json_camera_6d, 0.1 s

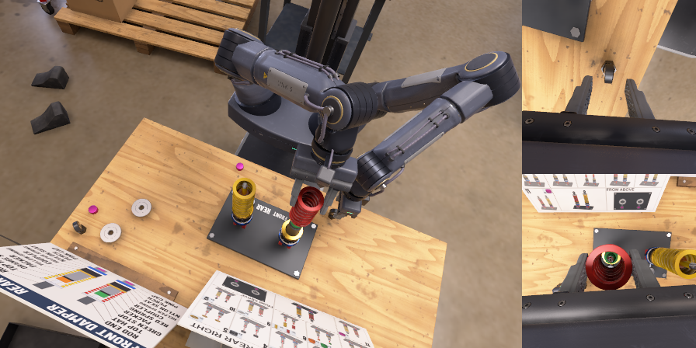R 96 59 653, -18 74 65, -96 -27 4, 52. L 222 94 920, -9 45 89, 21 -87 45, 42. Base. Camera 916, 8 -45 -89
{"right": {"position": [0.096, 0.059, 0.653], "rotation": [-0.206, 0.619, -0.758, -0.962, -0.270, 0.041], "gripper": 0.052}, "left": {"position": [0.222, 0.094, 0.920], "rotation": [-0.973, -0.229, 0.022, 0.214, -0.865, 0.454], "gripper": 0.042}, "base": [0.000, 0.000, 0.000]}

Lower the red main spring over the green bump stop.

{"right": {"position": [0.095, 0.070, 0.679], "rotation": [-0.206, 0.621, -0.756, -0.962, -0.268, 0.043], "gripper": 0.041}, "left": {"position": [0.222, 0.094, 0.920], "rotation": [-0.973, -0.229, 0.023, 0.214, -0.865, 0.454], "gripper": 0.042}, "base": [0.000, 0.000, 0.000]}
